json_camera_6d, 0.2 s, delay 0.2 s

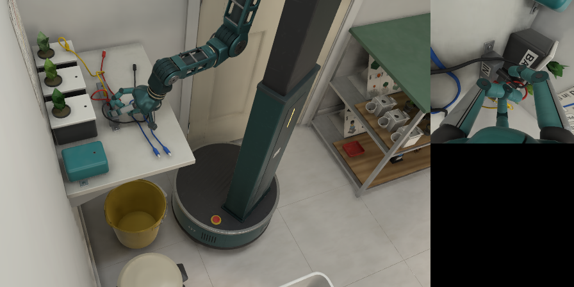R -325 -107 1313, -91 28 30, -41 -56 -72, 31, tips 0 27 116, 19 11 152, -19 11 152. Base. Camera 1060, 12 -61 -79
{"arm": {"position": [-0.325, -0.107, 1.313], "rotation": [0.036, 0.779, -0.627, -0.406, -0.562, -0.721], "gripper": 0.031, "thumb": [0.000, 0.027, 0.116], "index": [0.019, 0.011, 0.152], "middle": [-0.019, 0.011, 0.152]}, "base": [0.000, 0.000, 0.000]}

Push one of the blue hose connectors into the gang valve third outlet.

{"arm": {"position": [-0.305, -0.109, 1.310], "rotation": [0.044, 0.779, -0.626, -0.406, -0.558, -0.724], "gripper": 0.030, "thumb": [0.000, 0.027, 0.115], "index": [0.018, 0.011, 0.152], "middle": [-0.019, 0.010, 0.152]}, "base": [0.000, 0.000, 0.000]}
